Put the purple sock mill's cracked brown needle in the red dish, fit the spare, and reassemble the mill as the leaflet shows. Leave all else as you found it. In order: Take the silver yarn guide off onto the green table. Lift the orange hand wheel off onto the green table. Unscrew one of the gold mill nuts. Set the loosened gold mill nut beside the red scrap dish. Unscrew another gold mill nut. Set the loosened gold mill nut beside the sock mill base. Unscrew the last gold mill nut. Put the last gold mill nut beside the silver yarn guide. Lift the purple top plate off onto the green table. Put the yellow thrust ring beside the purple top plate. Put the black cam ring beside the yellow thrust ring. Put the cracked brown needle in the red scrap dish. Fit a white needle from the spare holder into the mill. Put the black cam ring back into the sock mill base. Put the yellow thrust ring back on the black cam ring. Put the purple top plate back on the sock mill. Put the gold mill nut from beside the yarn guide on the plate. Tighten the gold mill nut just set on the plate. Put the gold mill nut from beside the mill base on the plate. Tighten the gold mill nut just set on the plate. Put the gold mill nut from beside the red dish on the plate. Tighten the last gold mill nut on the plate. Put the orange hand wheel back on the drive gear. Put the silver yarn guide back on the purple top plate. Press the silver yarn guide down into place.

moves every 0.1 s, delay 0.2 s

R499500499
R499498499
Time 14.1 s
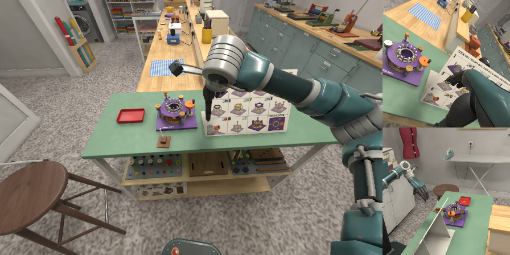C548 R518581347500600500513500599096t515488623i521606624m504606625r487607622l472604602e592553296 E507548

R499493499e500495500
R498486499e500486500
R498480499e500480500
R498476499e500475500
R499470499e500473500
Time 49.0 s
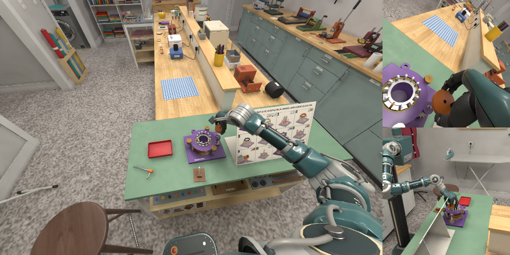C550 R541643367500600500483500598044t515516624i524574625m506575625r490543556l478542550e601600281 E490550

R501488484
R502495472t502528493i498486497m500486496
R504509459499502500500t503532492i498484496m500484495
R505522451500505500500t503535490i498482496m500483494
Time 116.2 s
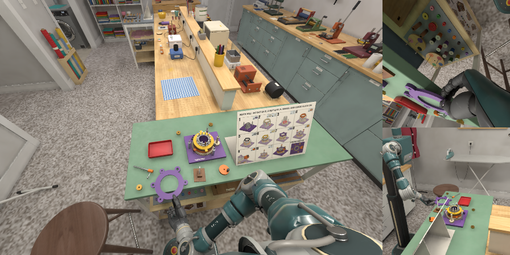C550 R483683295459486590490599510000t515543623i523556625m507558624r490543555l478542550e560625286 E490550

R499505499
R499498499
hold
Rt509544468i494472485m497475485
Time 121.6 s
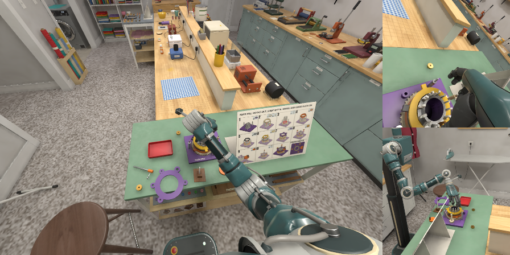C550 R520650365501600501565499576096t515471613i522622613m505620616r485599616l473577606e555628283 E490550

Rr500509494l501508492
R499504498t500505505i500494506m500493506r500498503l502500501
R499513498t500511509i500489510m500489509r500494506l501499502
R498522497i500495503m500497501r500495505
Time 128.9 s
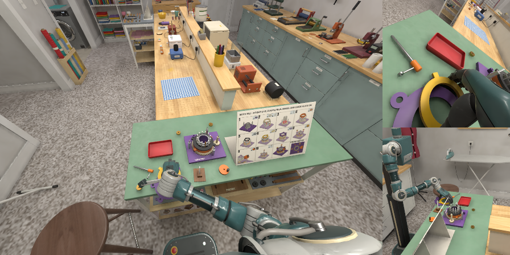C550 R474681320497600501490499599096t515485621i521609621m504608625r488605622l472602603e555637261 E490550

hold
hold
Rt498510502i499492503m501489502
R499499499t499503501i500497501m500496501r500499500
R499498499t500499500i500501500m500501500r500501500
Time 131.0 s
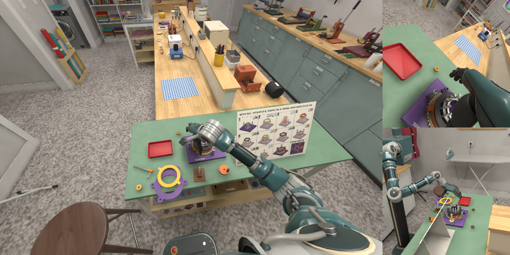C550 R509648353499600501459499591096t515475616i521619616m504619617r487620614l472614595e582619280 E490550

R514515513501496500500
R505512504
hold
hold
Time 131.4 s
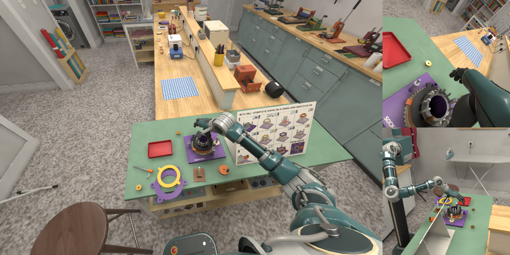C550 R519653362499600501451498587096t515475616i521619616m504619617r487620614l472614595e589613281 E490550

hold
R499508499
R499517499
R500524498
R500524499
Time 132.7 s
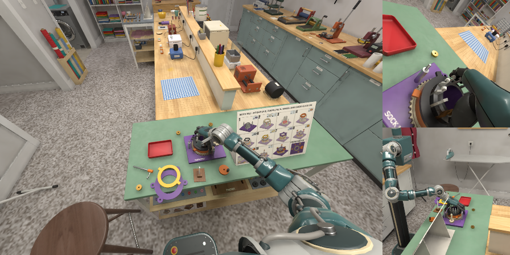C550 R519670362499600501451498587096t515475616i521619616m504619617r487620614l472614595e586618278 E490550

Rt500505503i500494504m500495504r500494504l500495504
hold
Ri500494504m500494504r500494504l500495504
Rt501503501i500500499m500494503r500494503l500493504
R500500498t501497498i500501499m500494503r500494503l500493504
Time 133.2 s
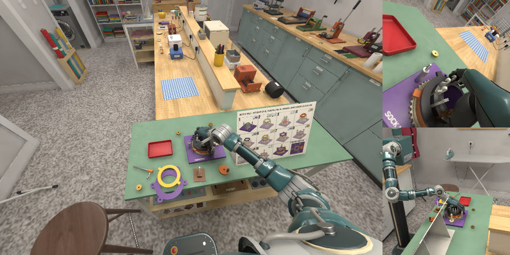C550 R519670362499600502451498587096t515479618i521614620m504615621r488615617l472609599e586618278 E490550

Rm500494503r500494503l500495503
Rt500499499m500499500r500497501l500502499
Rt500507503i499497502m500498500
Rt500515505i499492503m500496500
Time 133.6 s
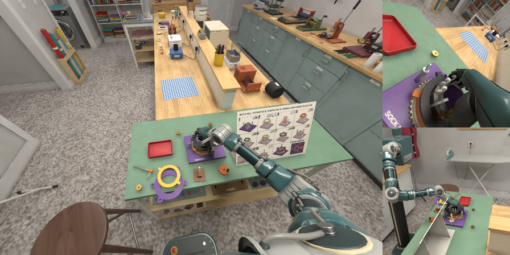C550 R519670362499600502451498587096t515478617i521615619m504610624r488609621l472602603e586618277 E490550

Rt500522506i499488504m500493501
Rm500492501
Rt500518503i500488504m501487502r500497501l500498501
R499499499
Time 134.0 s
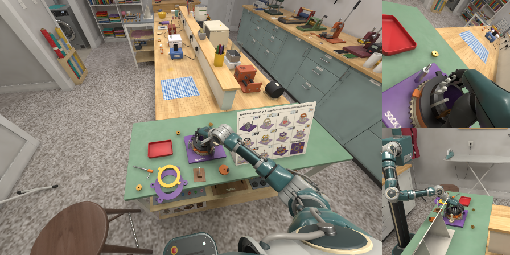C550 R519670362499600501451498587096t515486621i521612620m504611623r488608621l472605602e586618278 E490550

R499497499500501500500t499517503m501487503
R499494499
R499490499
R499489499i499488504r500494502
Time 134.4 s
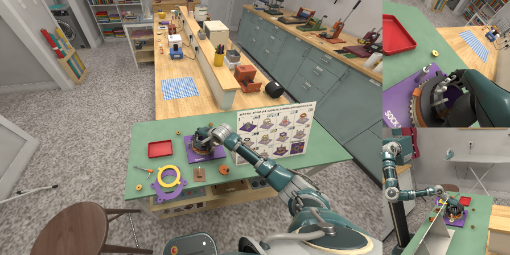C550 R519669362500600501451499587096t516487621i522612620m504611623r488607621l472603603e586618278 E490550

hold
hold
R499499499
hold
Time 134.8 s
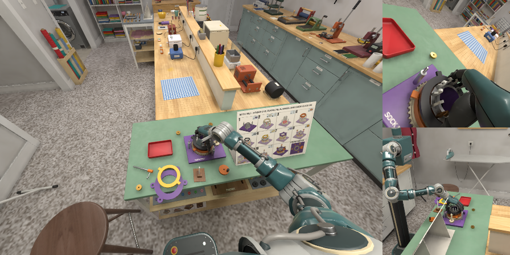C550 R519666362499600501452499588096t516486621i521611621m504610624r487606622l472603603e586617278 E490550

Rt497517503r501496501
hold
R500497498
R500491499500499500500
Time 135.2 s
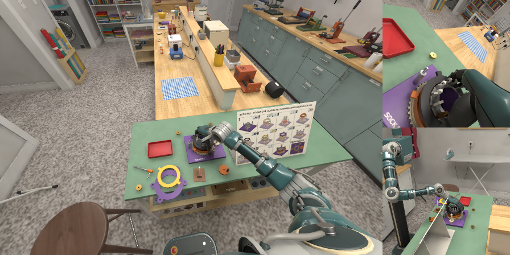C550 R519666362499600501452499588096t516486621i521611621m504610624r487606622l472603603e586617278 E490550

R500486499501498500500
R500483500
R500482499
R499479499e506491506
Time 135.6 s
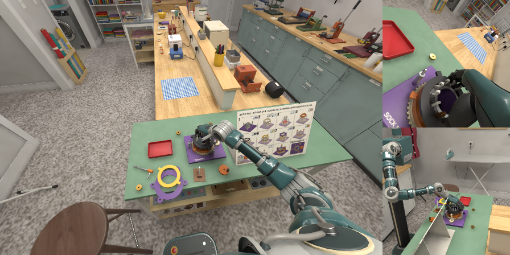C550 R520663362499600502451498587096t515486621i521611621m504610624r488606622l472603603e587616279 E490550

R498476497t496517503m501487502
R496473495500502500500
R488474487500505500500
R476480475500509500500
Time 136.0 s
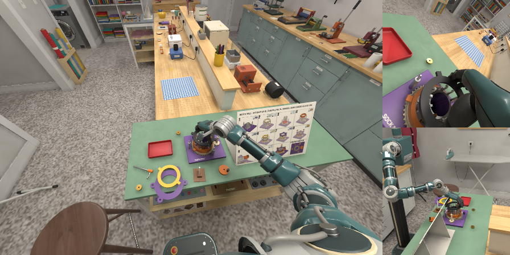C550 R520656362499600502450498587096t515486621i521611621m504610624r488606622l472603603e590613280 E490550

R464491461500511500500
R455503451500513500500
R452512447500513500500t499517503i499490503
R451519447499513500500
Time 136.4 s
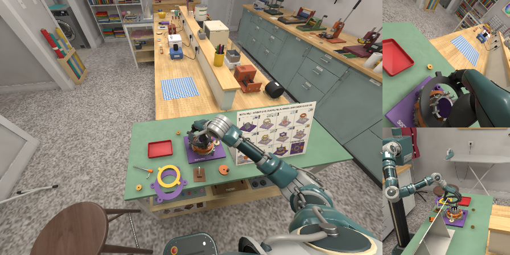C550 R511648354499600502460498592096t514486621i521611621m504610624r488606622l472603603e586616280 E490550

R453526449499513500500
R455532451499512500500e460526474
R461537458500511500500e466520473
R472541469500508500500e476515476
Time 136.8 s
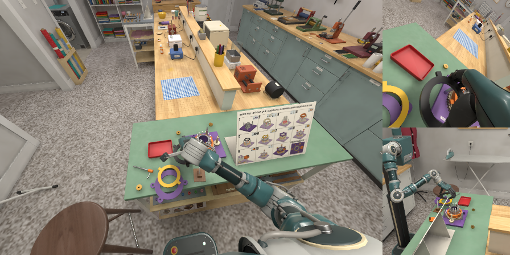C550 R493655334500600502478498597096t515486621i521611621m504610624r488606622l472603603e571629272 E490550

R483540481500505500500e486510481
R493535491e495505488
R498523497e500501494
R500512499t498516503r500495501
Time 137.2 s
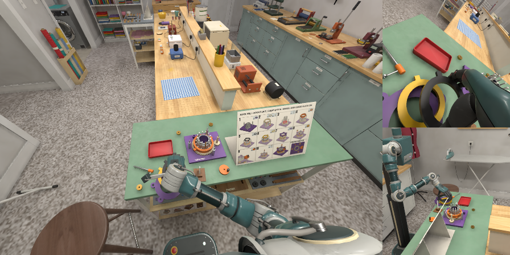C550 R481672320500600502490498599096t515486621i521611621m504610624r488606622l472603603e560636262 E490550

hold
hold
hold
R499500499
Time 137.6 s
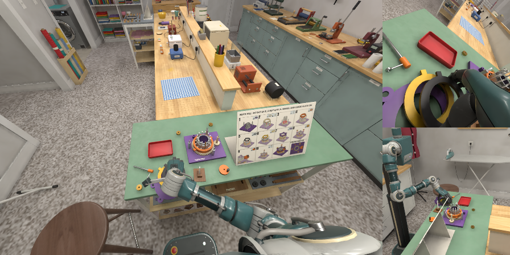C550 R480677320500600502490498599096t515486621i521611621m504610624r487606622l472603603e560636261 E490550

R499501498
R499501497
R499501497
R499502497
R499503498t499515502r500495501
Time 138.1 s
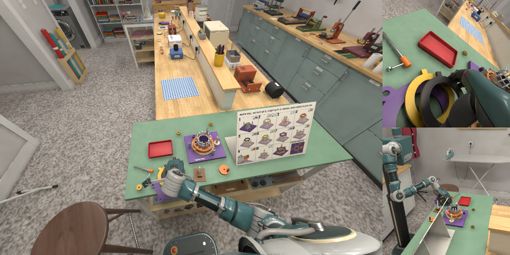C550 R480677320500600502490498599096t515486621i521611621m504610624r487606622l472603603e560636260 E490550

R499503498
R500503499
R500504499
R500504499
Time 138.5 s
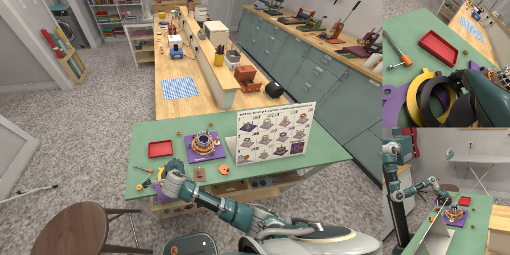C550 R480679319500600502490498599096t516486621i521611621m504610624r487606621l472603603e560637260 E490550

R499504499t496514502m501486502r501494502
R499500499
hold
hold
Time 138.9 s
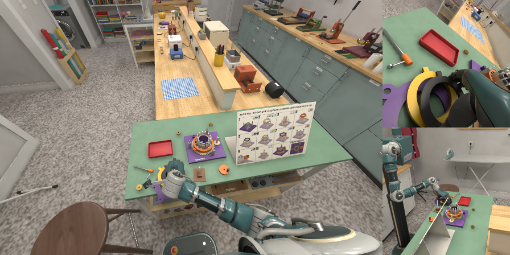C550 R480680320500600503490497599096t515486621i521611621m503610624r487606622l472603603e560637260 E490550

hold
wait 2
Rt496513502m502487502r500496501l500499501
R499499498t498506501i500495501m501494501r500498501l500501500
Rt500499500i500501500m499500500r500501500l500500499
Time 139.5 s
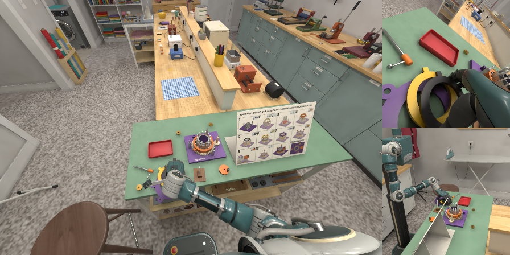C550 R480680320500600502490498599096t515486621i521611621m503610624r487606622l472603603e560637260 E490550

R499499499t500499499i500501499m500501499l500501499
R499497499t500498499i500501499m500501499r500501499l500502498
R500489499t500498499i500502499m500502499r500502498l500504498
R500481499t500497499i500504498m500503498r500504498l500504498
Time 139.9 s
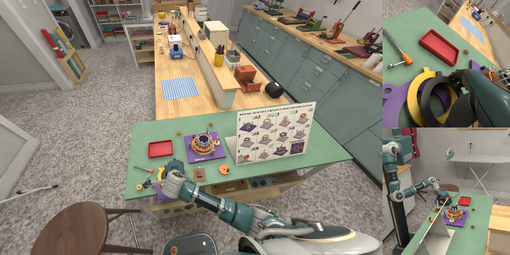C550 R480679319500600502490498599096t515483620i521612620m503612623r487607622l472604602e560637260 E490550

R499477499t499493497i500506496m500508494r500510494l500509494
R499478499t499494497i500504497r500510494l500508494
R499485499t498495497r500508495
Rm501501499l500503497
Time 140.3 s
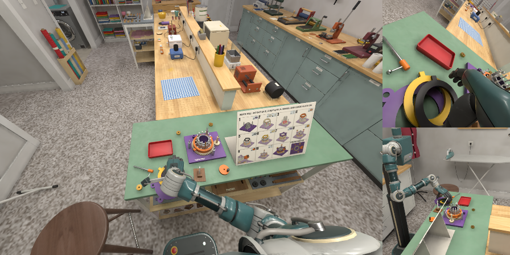C550 R480672319500600502490498599096t515478618i521617617m503617619r487614618l472611597e560636260 E490550

Rt501499499
R499500499
hold
Ri499500501m500499500
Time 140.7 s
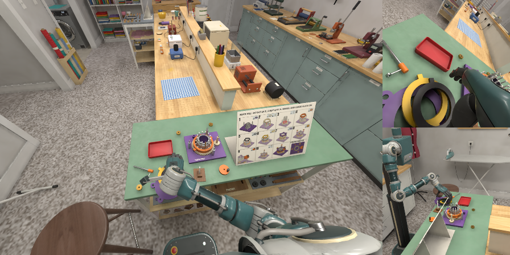C550 R480670319500600502490498599096t515475616i521618616m504620617r487620614l473613596e559636261 E490550

Rt500502502i498497503m499485502r500492502l499503498
Rt503507505i496492506m500447494r500459503l500481509
Rt501510506i495489506m501432471r502427478l504444505
Rt500510505i496490504m502445457r503434453l507428479
Rt498507503m502475469l506449456
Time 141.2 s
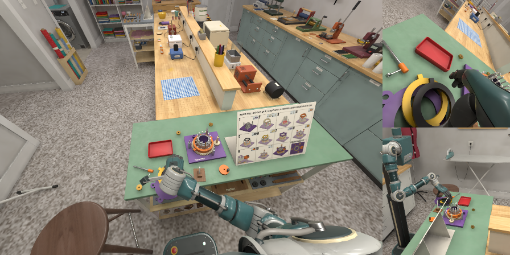C550 R480670319500600502490498599096t516479619i518614620m504583617r487593618l473603602e559636261 E490550

Rm501494487l504480461
Ri500502499m501499494l501498484
Rr500500495l500500495
R502494501t500505501i500495500l500501497
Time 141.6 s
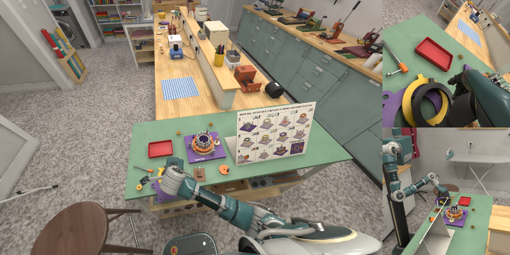C550 R480670319500600502490498599070t515487623i515602625m506544579r490540571l479538563e559636261 E490550

R507484505t500511501i499490500
R517473515500499500500t500512501i499491500
R529467525500498500500t500513500e523487521
R539465534500497499500t500513500i500493499
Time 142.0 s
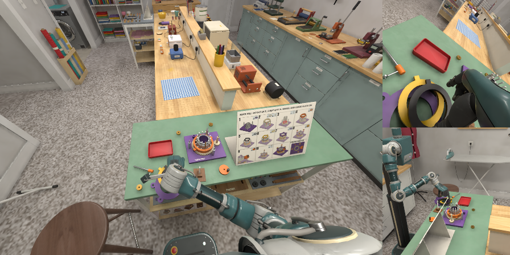C550 R482666321500600502490498599058t515495624i515593627m507544575r490540567l479539560e560636262 E490550

R545468538499497499500t500513500i501490500
R547472540t500513500i500490500
R548476541500498500500t500511500i500489500
R546482540500497500500t500510500i500488500
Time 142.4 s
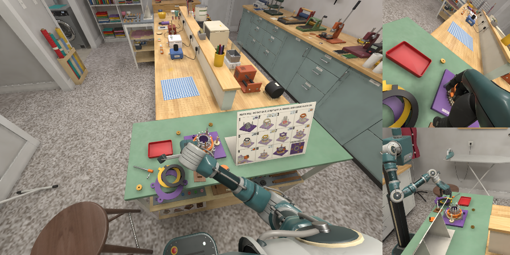C550 R498653335500600501486499599037t515511624i515583626m507544575r490540567l479539560e571630270 E490550

R544489538t500509500i500487500
R536497530500498499500t500509500i500494500
R523506520t500501500i500497499
R511509509500499500500t501512497i502485496m500500498r500500498l500500499
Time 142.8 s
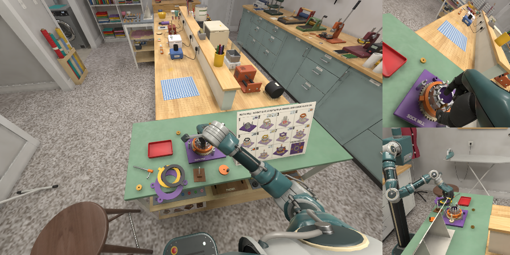C550 R517647351500600500483500599018t515523624i515569626m507544575r490540567l479539560e583621275 E490550

R503506502t500501500i500497500m500500499r500500499l500499500
Rt501506499i501495499l501500500
Rt502519494i503484494m500500498r500500498l500500498
R499500499t500501500i500499500m499500501r500500501l500501500
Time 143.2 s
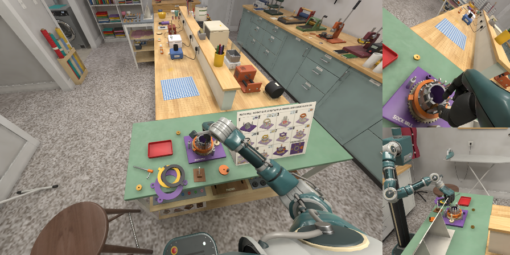C550 R522649355500600500482500598007t515530624i516561625m507544574r490540565l479539559e586619275 E490550

R499501499t499494502i498508502r500500501l500500501
R499508498
R499516497
R500520498
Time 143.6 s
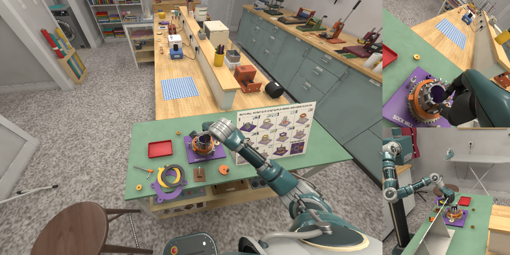C550 R522650355500600500482500598005t515532624i516561624m506544574r490540566l479539559e586619275 E490550

R500517499
R500510499
hold
R499500499
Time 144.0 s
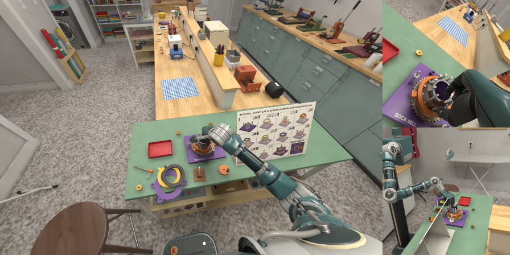C550 R522657354500600500482500598010t515529624i515564625m506544575r490540566l479539560e586621273 E490550

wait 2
Rt500506500i500497501
hold
Rt500506500i500496500
Rt500505500i501493500
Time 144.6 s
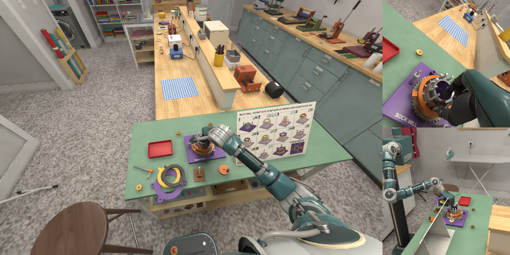C550 R522657354500600500482500598005t515533625i515562626m506544575r490540566l479539560e586621272 E490550

Rt500505500i501494500
Rt500505500i501494500
Rt500502499i500496499
Rt500506497i501492497m500500498r500500498l500500499
